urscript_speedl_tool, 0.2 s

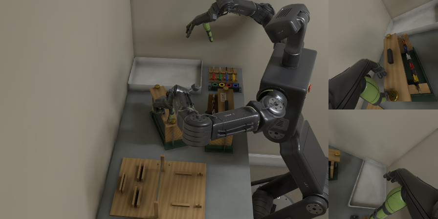R 161 1061 1700, 0 100 0, -92 0 39, 96, tips 15 -12 123, 21 106 124, 4 106 125, -13 107 122, -28 104 102. L -2 1215 1314, 0 100 0, 61 0 -79, 40, tips 9 -20 124, 23 -75 126, 6 -75 125, -10 -40 66, -21 -39 59. Base. Camera 1390, -1 67 74, 100 1 0

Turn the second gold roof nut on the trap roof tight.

speedl(in_tool([-0.002, 0.000, 0.000, 0.00, 0.00, 0.00]), a=5) # right
rq_move(0) # right
set_thumb([0.000, 0.000, 0.000]) # right
set_index([0.000, 0.000, 0.000]) # right
set_middle([0.000, 0.000, 0.000]) # right
set_ring([0.000, 0.000, 0.000]) # right
set_little([0.000, 0.000, 0.000]) # right
speedl(in_tool([0.048, -0.012, 0.002, 0.00, 0.00, 0.00]), a=5) # left
rq_move(160) # left
set_thumb([0.011, -0.004, 0.001]) # left
set_index([0.000, 0.000, 0.000]) # left
set_middle([0.000, 0.000, 0.000]) # left
set_ring([0.000, 0.000, 0.000]) # left
set_little([0.000, 0.000, 0.000]) # left
set_base([0.000, 0.000, 0.00])
